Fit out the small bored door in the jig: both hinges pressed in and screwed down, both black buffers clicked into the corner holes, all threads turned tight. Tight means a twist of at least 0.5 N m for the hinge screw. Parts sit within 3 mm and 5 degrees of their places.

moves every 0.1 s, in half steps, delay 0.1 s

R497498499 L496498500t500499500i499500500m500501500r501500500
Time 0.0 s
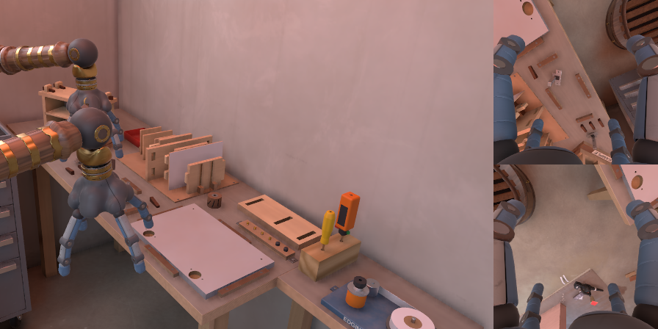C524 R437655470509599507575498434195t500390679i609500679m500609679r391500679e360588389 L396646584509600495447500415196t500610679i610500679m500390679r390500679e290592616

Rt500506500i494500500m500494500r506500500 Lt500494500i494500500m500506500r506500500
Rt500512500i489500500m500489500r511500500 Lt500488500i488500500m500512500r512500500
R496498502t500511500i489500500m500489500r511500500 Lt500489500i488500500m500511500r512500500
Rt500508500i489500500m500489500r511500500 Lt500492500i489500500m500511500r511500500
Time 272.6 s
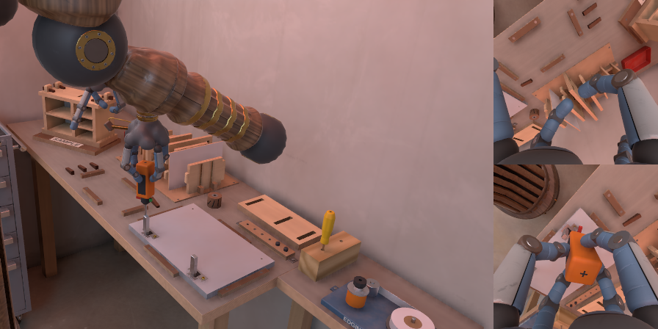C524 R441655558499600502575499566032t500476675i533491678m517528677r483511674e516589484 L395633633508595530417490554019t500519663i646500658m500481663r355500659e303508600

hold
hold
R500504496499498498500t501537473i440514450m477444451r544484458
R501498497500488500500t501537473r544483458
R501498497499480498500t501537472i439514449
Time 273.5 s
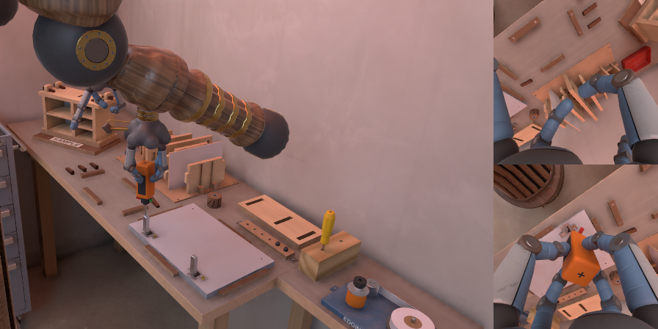C524 R441655559499600501556500583034t500475676i531496678m508528678r478505676e517586485 L395633633508595530417490554019t500519663i646500658m500481663r355500659e303508600

R500492496500466500500t501539471i443507452r552492453
R498492496500464500500t501539470i445505453m495444451r553494452e504478511
R498492496500466500500t501540470i446502454m499444451r555497451e504478511
R498488496501478502500e504484507
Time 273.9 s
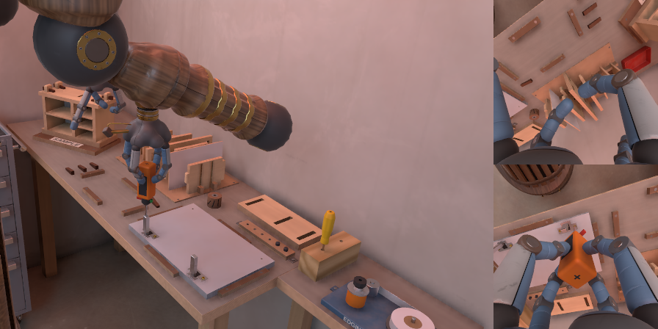C524 R441655558499600501531499595034t500474677i527502677m497528678r473499678e518582487 L395633633508595530417490554019t500519663i646500658m500481663r355500659e303508600

R501486497501488502500i448498455m504444451r556501450
R507480505
R516474516502502499500i448497455m505444451r556502450
R538468532505508497500
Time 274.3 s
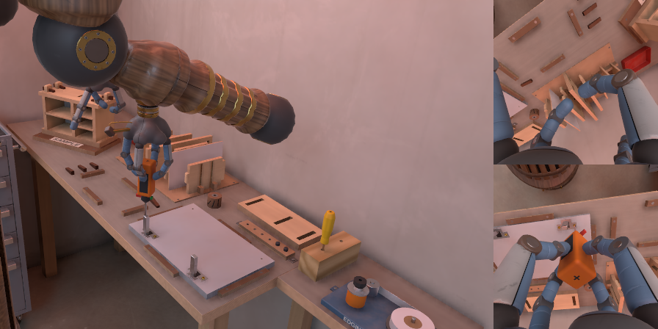C524 R442652559499600501519499598034t500474677i527502677m498528678r473500678e519579488 L395633633508595530417490554019t500519663i646500658m500481663r355500659e303508600

R563462540511512494500i447496455m505444451r556503449e519472494
R589460533516516491500r557502448e537468475
R607460521520518491500e548474455
R618462506524518489500t499540470i445499453m500444451r554500450e555482438
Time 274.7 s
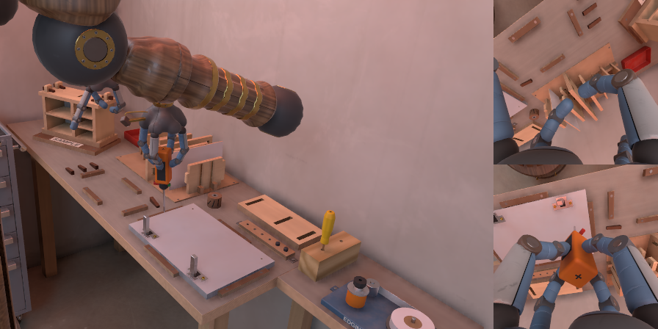C524 R455645567504600508527491596034t500475677i529498678m504528678r476503677e524573485 L395633633508595530417490554019t500519663i646500658m500481663r355500659e303508600

R618466494524520489500t499539470i443501451m495444451r551498452e554486429
R619470487523522492500t499539471i441504450r549496455e551492422
R619474484521522493500t499539470i440506449m487445452r546494457e547496415
R620476482517522498500e539498417
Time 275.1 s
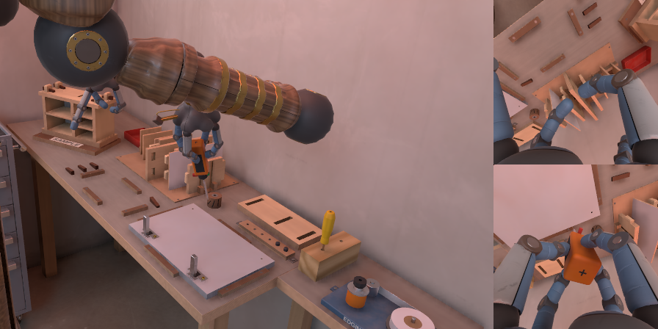C524 R482637568513596524540472587033t500475676i533492679m515528677r481509675e537570468 L395633633508595530417490554019t500519663i646500658m500481663r355500659e303508600

R618478478513522502500e532498421
R621480475506524503500t499539471r546492457e527498425
R621482472506524506500e522496433
R621482470504522507500e519496435
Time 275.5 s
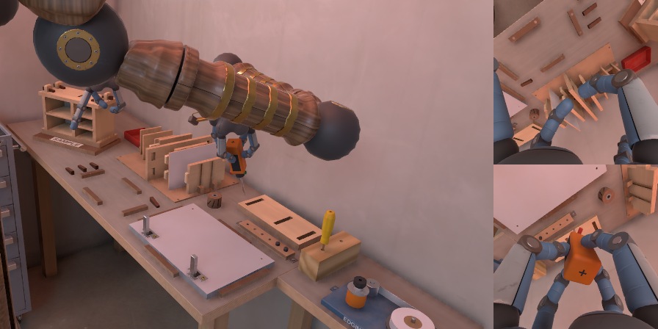C524 R506633565517594531553465577033t500475676i532492679m514528677r481509675e545570450 L395633633508595530417490554019t500519663i646500658m500481663r355500659e303508600

R620482468504522507500i440507448m486445452e514496442
R619486467499522510500e512492455
R619490467493522513500e510486472
R620492466489522513500e508480489
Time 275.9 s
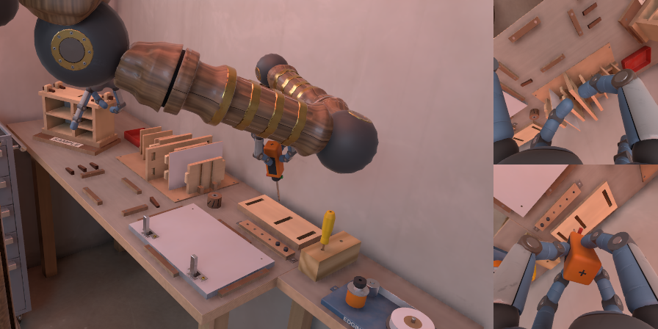C524 R533630559516594530567467566033t500475676i532493679m513528677r481509675e548569436 L395633633508595530417490554019t500519663i646500658m500481663r355500659e303508600

R620492466484522513500i440508448r547491457e506476506
R620496466483522514500e504476520
R619502467483520514500e502476533
R608508468483516511500e499478535
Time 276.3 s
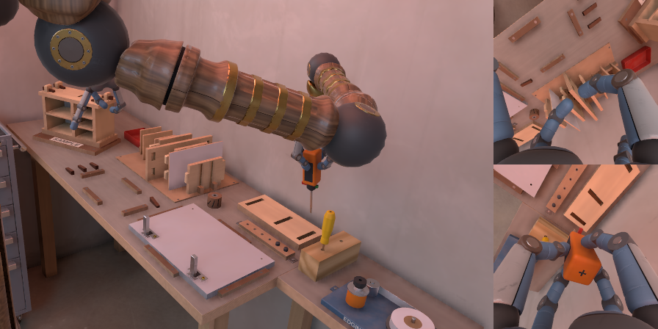C524 R563630551508598516582484555033t500475676i532493679m513528677r481508675e550564435 L395633633508595530417490554019t500519663i646500658m500481663r355500659e303508600

R595512468488514507500e498484538
R573516476491510505500t500539470m486444452r547490458e494492535
R556520481494508501500e493498533
R535518490e495502528
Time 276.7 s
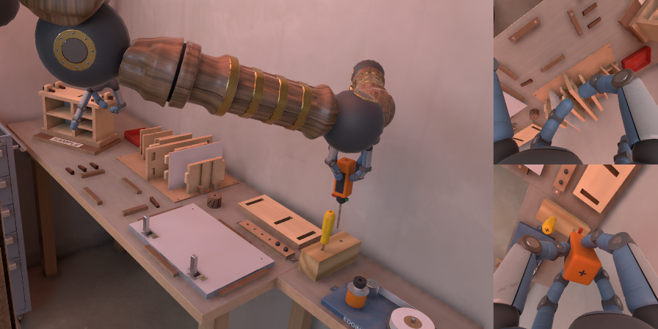C524 R583633545501600506588496547033t500475676i532493679m513528677r481508675e549561441 L395633633508595530417489554019t500519663i646500658m500481663r355500659e303508600

R517514493499502498500e495506521
R504510495e496504514
R500508496
R498504496i440508447
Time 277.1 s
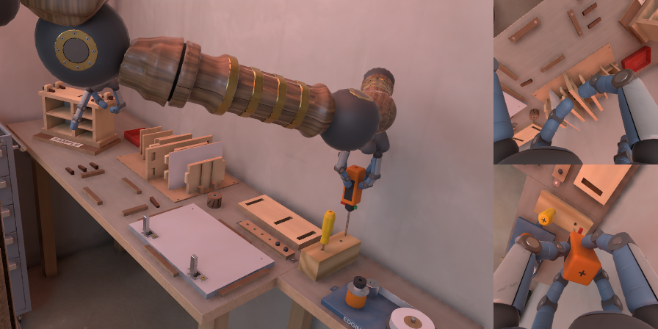C524 R590637543500600503590498545033t500475676i532493679m512528677r480508675e549561444 L395633633508595530417490554019t500519663i646500658m500481663r355500659e303508600

hold
hold
hold
R501496497504500503500
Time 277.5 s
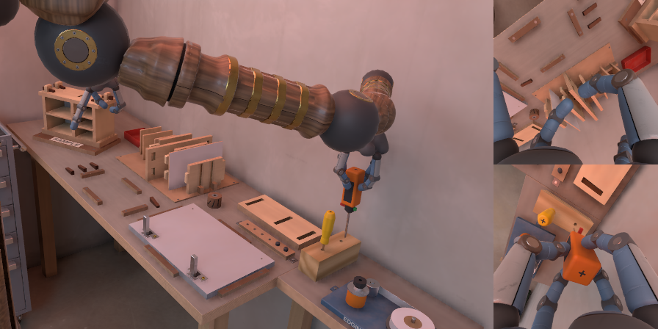C524 R590638543501600503589498545033t500475676i532494679m512528678r480507675e549562444 L395633633508595530417490554019t500519663i646500658m500481663r355500659e303508600

R500498496505500504500
R502500495505500504500
R502498495506500503500
R502498495506500503500
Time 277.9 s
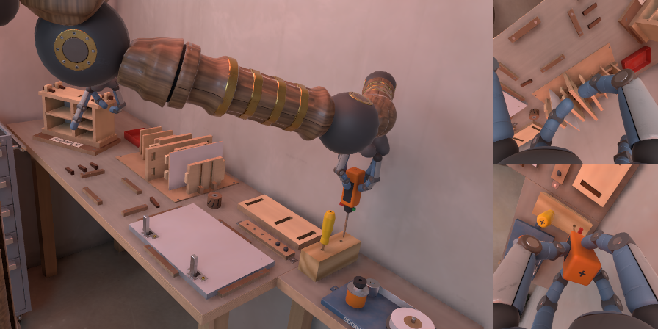C524 R590639543498600506590499545033t500475676i532494679m511528678r480507676e549563443 L395633633508595530417490554019t500519663i646500658m500481663r355500659e303508600

Rm486444452r547490457
hold
hold
R496500497
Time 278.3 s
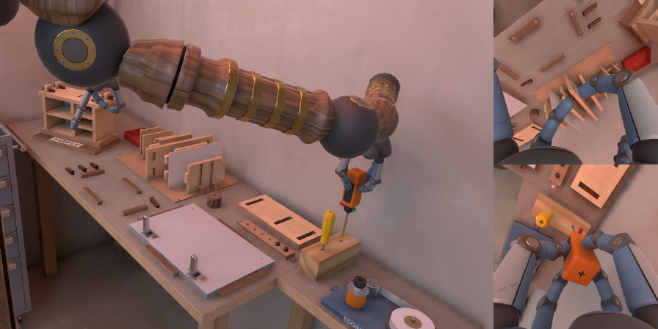C524 R590639543497600508590499545033t500475676i531495678m509528678r479506676e549564442 L395633633508595530417490554019t500519663i646500658m500481663r355500659e303508600

R495506496m491444452r550493455
R497508495
R500510496
R498510496
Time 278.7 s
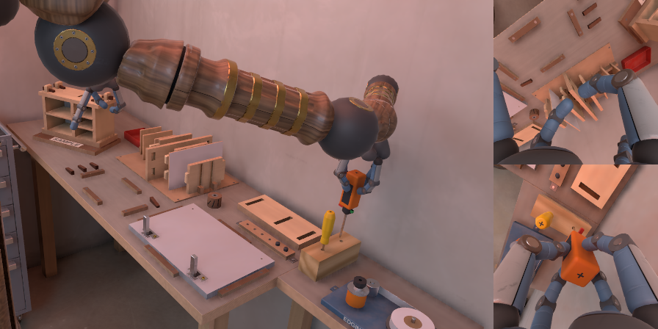C524 R590641543497600508590499545034t500475676i530497678m507528678r477505676e548565441 L395633633508595530417490554019t500519663i646500658m500481663r355500659e303508600

R498512496i442504449m494444452r551494455
R500518496
R500528496
R500546496t500538471i442504451m493443450r551495453
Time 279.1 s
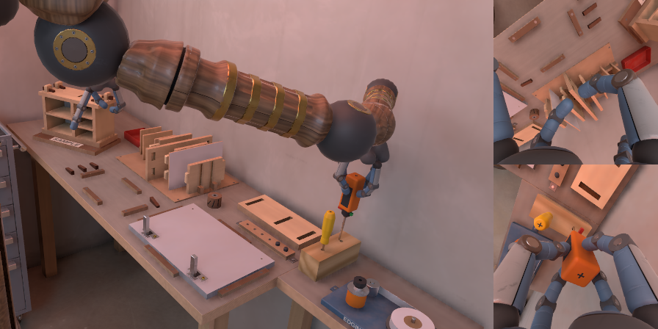C524 R590643543497600508590499545034t500475676i531496678m507528678r477505676e548566442 L395633633508595530417490554019t500519663i646500658m500481663r355500659e303508600

R500564496e490522515
R500578496 L506500499500500500500
R500592496
R509506500500500500500t500536474m489443451r548492457
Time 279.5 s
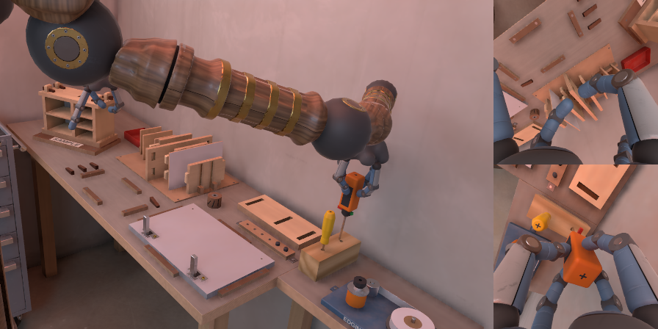C524 R590643544498599511589497545033t500477674i532495677m511529677r480508674e547566443 L394632632508595530417490554019t500519663i646500658m500481663r355500659e303508601

R509504500 L510500501
R508510502e500492509
Re499496510
L490496494
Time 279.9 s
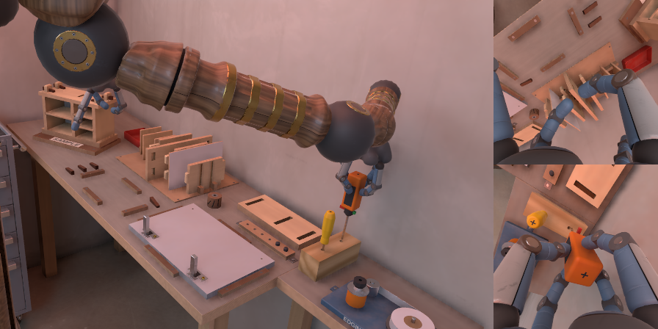C524 R592643545497599511589498545033t500476675i532494678m512529677r480509674e548566443 L396633633508595530417490554019t500519663i646500658m500481663r355500659e304508601

hold
R499506494500500500500
R502504495
R501502497
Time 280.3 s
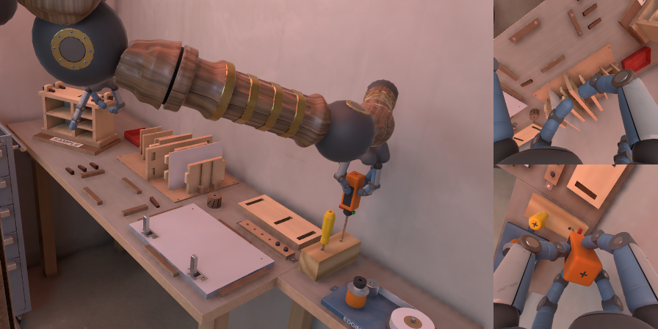C524 R591643544498599511589497545033t500476675i532494678m512529677r480509674e548566442 L394633633508595530417490554019t500519663i646500658m500481663r355500659e302508600

hold
hold
hold
R499502494
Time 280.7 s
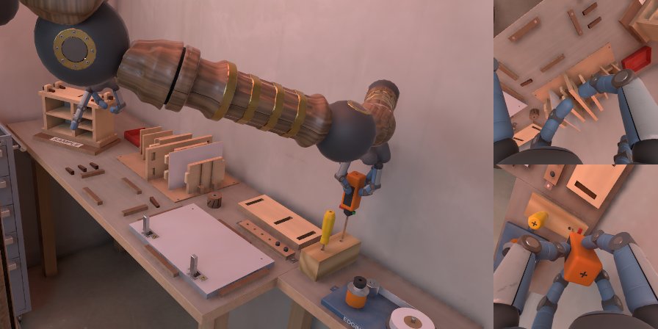C524 R591643545497599511589497545033t500476675i532494678m512529677r480509674e548566442 L395633633508595530417490554019t500519663i646500658m500481663r355500659e303508600

hold
hold
hold
hold
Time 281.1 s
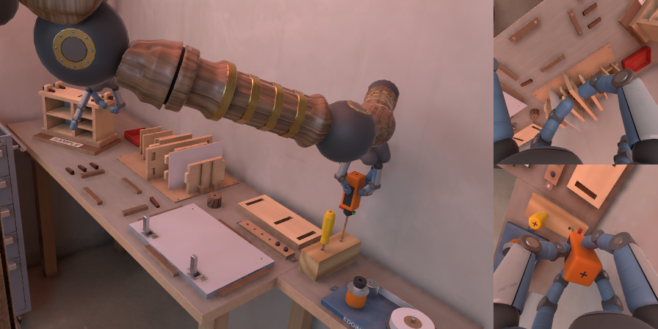C524 R591643544497599511589497545033t500476675i532494678m512529677r480509674e548566442 L395633633508595530417490554019t500519663i646500658m500481663r355500659e303508600

hold
hold
hold
hold
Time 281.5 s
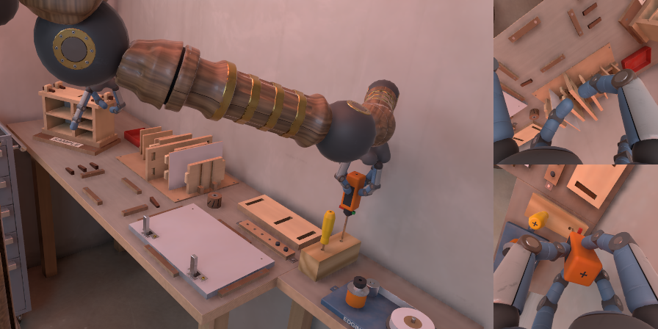C524 R591643544497599511589497545033t500476675i532494678m512529677r480509674e548566442 L395633633508595530417490554019t500519663i646500658m500481663r355500659e303508600

hold
hold
hold
hold
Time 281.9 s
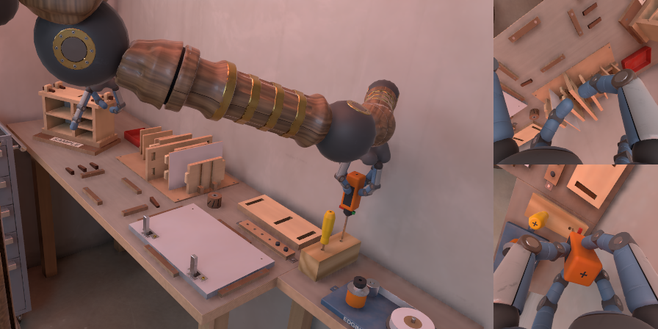C524 R591643544497599511589497545033t500476675i532494678m512529677r480509674e548566442 L395633633508595530417490554019t500519663i646500658m500481663r355500659e303508600

hold
hold
hold
hold
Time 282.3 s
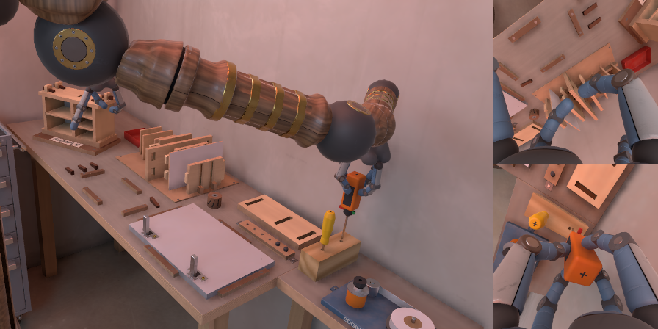C524 R591643544497599511589497545033t500476675i532494678m512529677r480509674e548566442 L395633633508595530417490554019t500519663i646500658m500481663r355500659e303508600

hold
hold
hold
hold
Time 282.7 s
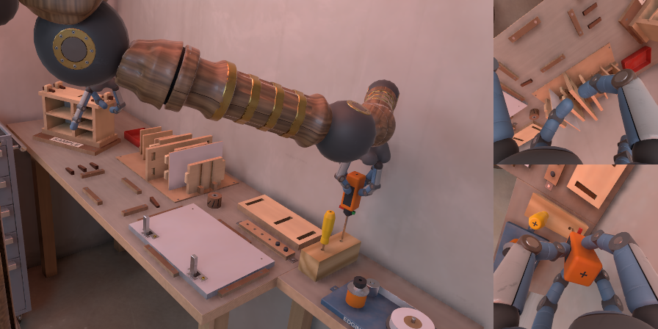C524 R591643544497599511589497545033t500476675i532494678m512529677r480509674e548566442 L395633633508595530417490554019t500519663i646500658m500481663r355500659e303508600

hold
hold
hold
hold
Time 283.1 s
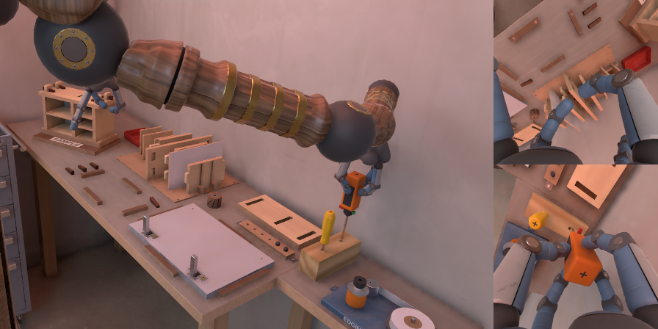C524 R591643544497599511589497545033t500476675i532494678m512529677r480509674e548566442 L395633633508595530417490554019t500519663i646500658m500481663r355500659e303508600

hold
hold
hold
Rt500537473m488443452r548491457
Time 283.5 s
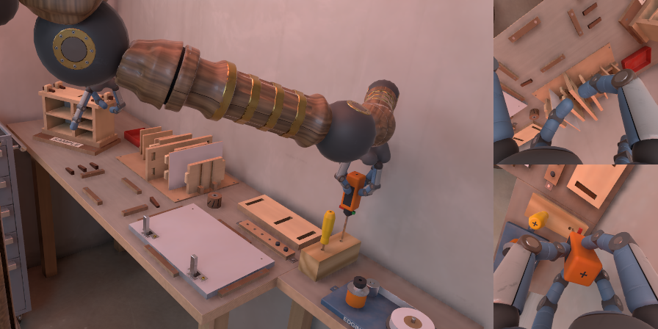C524 R591643544497599511589497545033t500476675i532494678m512529677r480509674e548566442 L395633633508595530417490554019t500519663i646500658m500481663r355500659e303508600

hold
hold
hold
hold
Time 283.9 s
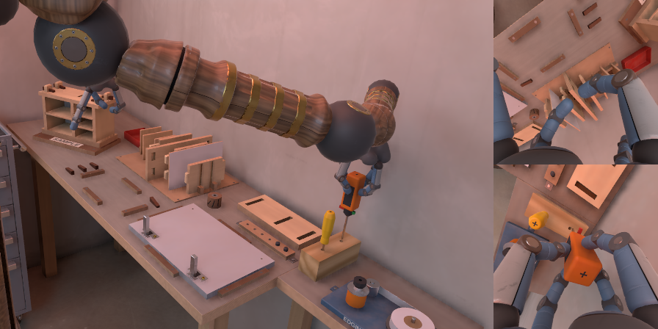C524 R591643544497599511589497545033t500476675i532494678m512529677r480509674e548566442 L395633633508595530417490554019t500519663i646500658m500481663r355500659e303508600

hold
hold
hold
hold
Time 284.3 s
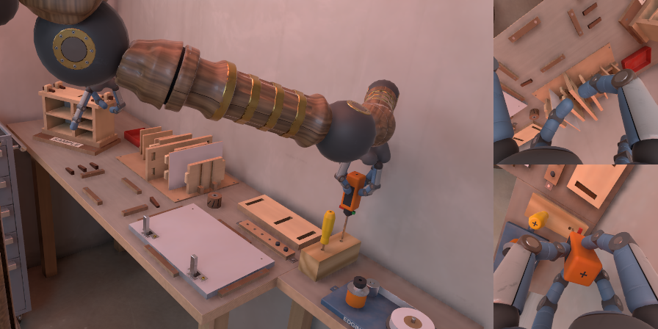C524 R591643544497599511589497545033t500476675i532494678m512529677r480509674e548566442 L395633633508595530417490554019t500519663i646500658m500481663r355500659e303508600

hold
hold
hold
hold
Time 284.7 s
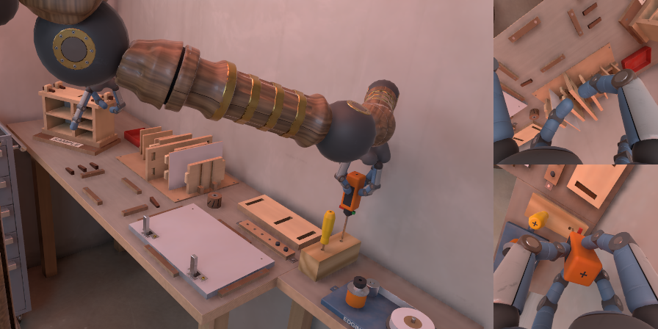C524 R591643544497599511589497545033t500476675i532494678m512529677r480509674e548566442 L395633633508595530417490554019t500519663i646500658m500481663r355500659e303508600

hold
hold
hold
hold
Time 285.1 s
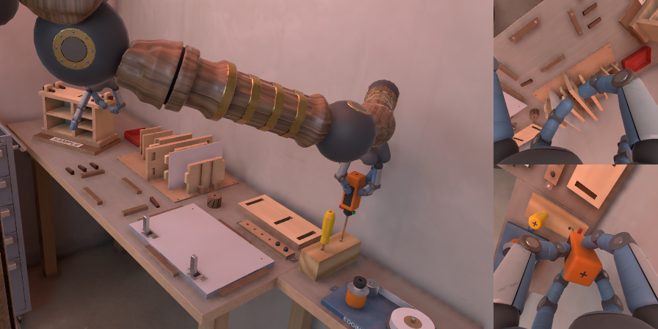C524 R591643544497599511589497545033t500476675i532494678m512529677r480509674e548566442 L395633633508595530417490554019t500519663i646500658m500481663r355500659e303508600

hold
hold
hold
hold
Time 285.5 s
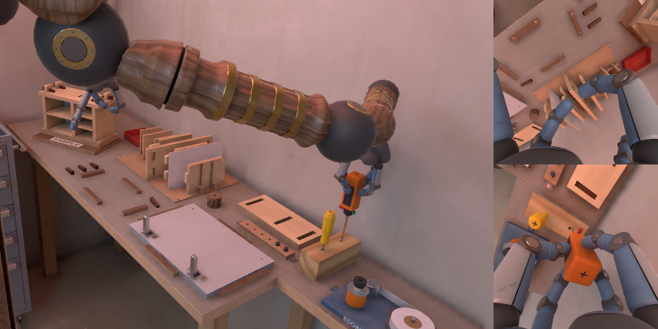C524 R591643544497599511589497545033t500476675i532494678m512529677r480509674e548566442 L395633633508595530417490554019t500519663i646500658m500481663r355500659e303508600

hold
hold
hold
hold
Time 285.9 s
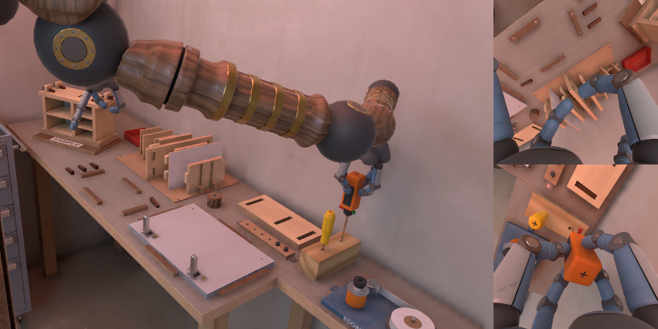C524 R591643544497599511589497545033t500476675i532494678m512529677r480509674e548566442 L395633633508595530417490554019t500519663i646500658m500481663r355500659e303508600

Rt500538472i441505451m488444452
hold
hold
hold
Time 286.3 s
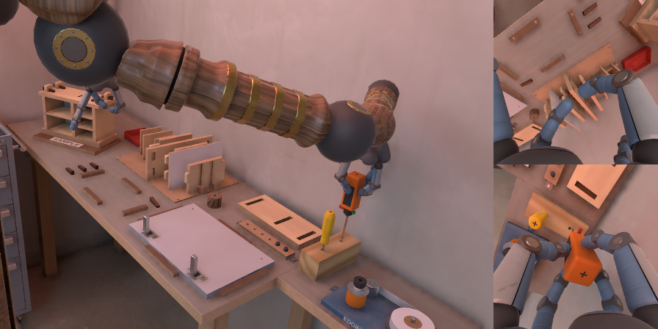C524 R591643544497599511589497545033t500476675i532494678m512529677r480509674e548566442 L395633633508595530417490554019t500519663i646500658m500481663r355500659e303508600

hold
hold
hold
hold
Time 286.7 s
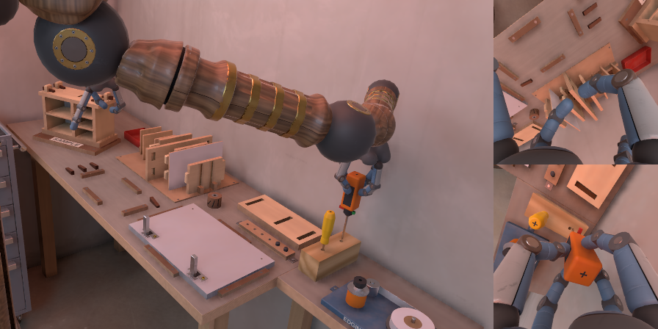C524 R591643544497599511589497545033t500476675i532494678m512529677r480509674e548566442 L395633633508595530417490554019t500519663i646500658m500481663r355500659e303508600

hold
hold
hold
hold
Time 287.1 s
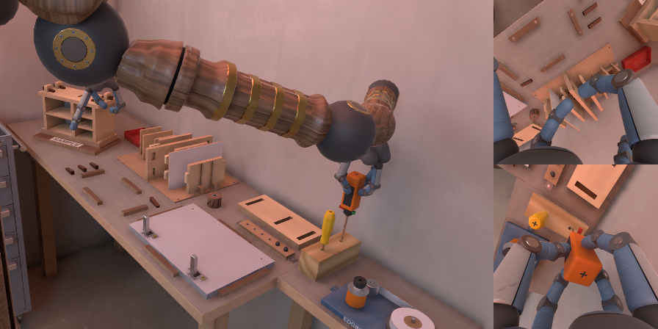C524 R591643544497599511589497545033t500476675i532494678m512529677r480509674e548566442 L395633633508595530417490554019t500519663i646500658m500481663r355500659e303508600

hold
hold
hold
hold
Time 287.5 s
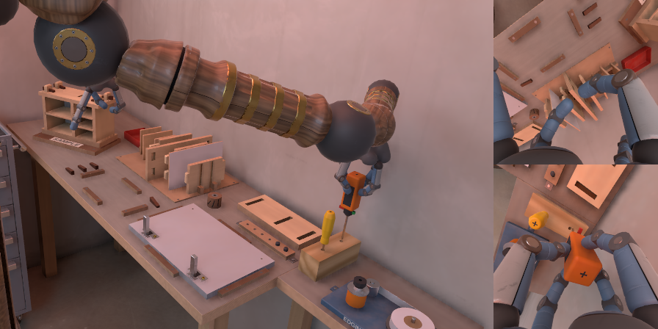C524 R591643544497599511589497545033t500476675i532494678m512529677r480509674e548566442 L395633633508595530417490554019t500519663i646500658m500481663r355500659e303508600

hold
hold
hold
hold
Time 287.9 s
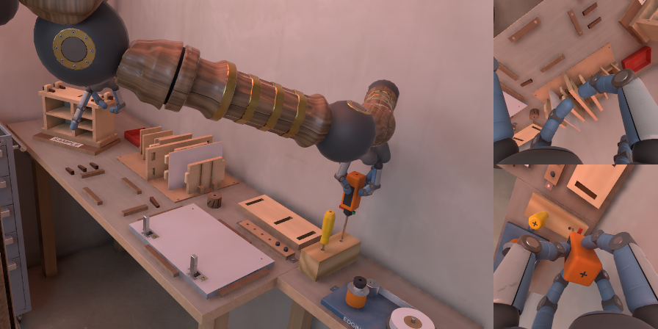C524 R591643544497599511589497545033t500476675i532494678m512529677r480509674e548566442 L395633633508595530417490554019t500519663i646500658m500481663r355500659e303508600

hold
hold
hold
hold
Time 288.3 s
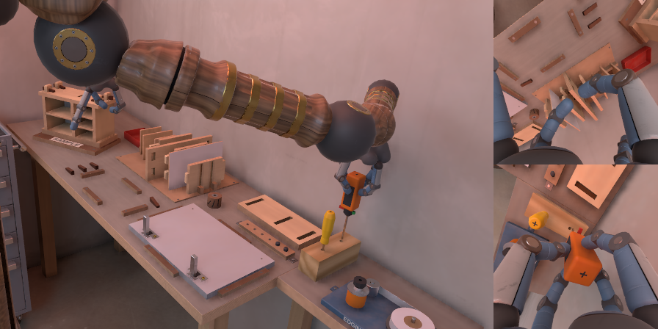C524 R591643544497599511589497545033t500476675i532494678m512529677r480509674e548566442 L395633633508595530417490554019t500519663i646500658m500481663r355500659e303508600

hold
hold
hold
hold
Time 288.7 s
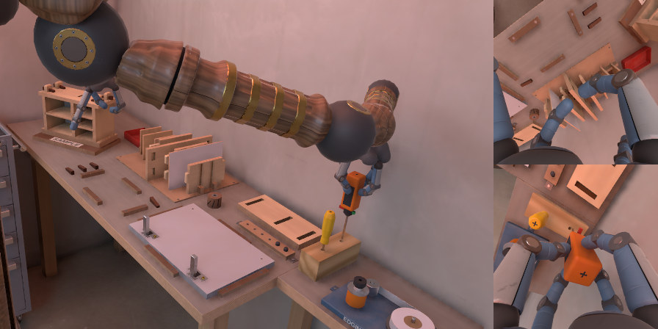C524 R591643544497599511589497545033t500476675i532494678m512529677r480509674e548566442 L395633633508595530417490554019t500519663i646500658m500481663r355500659e303508600

hold
hold
hold
hold
